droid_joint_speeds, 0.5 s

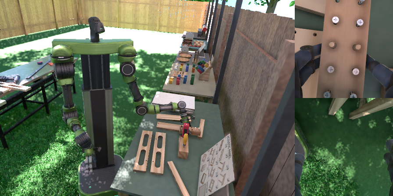R joints -15 -6 106 21 -115 32, 424 -92 805, 33 9 -94, 92 -27 30, 126, tips 0 -75 146, 12 74 147, -12 74 147. L joints 80 13 87 43 -86 69, 262 743 847, 14 42 -90, 91 -41 -4, 53, tips 0 34 144, 12 -36 147, -12 -36 147. Torso joints 648. Base. Camera 1468 -78 1867, -84 29 -46, 30 95 6

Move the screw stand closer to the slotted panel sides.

[0.00, 0.00, 0.00, 0.00, 0.00, 0.00, 0.00, 0.000, 0.000, 0.000, 0.000, 0.000, 0.000, 0.000, 0.000, 0.000, 0.13, -0.47, 0.54, -0.18, 0.26, 0.45, 0.70, 0.000, 0.000, 0.000, 0.000, 0.000, 0.000, 0.000, 0.000, 0.000, 0.000, 0.000, 0.000, 0.000]
